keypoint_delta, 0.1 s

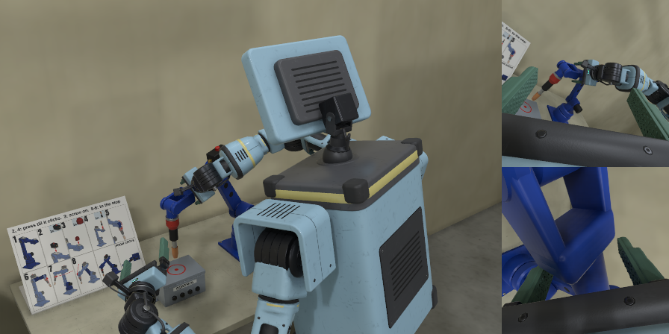R -217 781 1614, -36 59 72, -58 -75 32, 76. L -276 716 1118, -9 -19 98, 82 -56 -3, 110. Base. Camera 1133, -1 39 92, 100 1 0

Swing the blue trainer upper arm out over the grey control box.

R509485482500500500500500500 L500499500500501500500501500
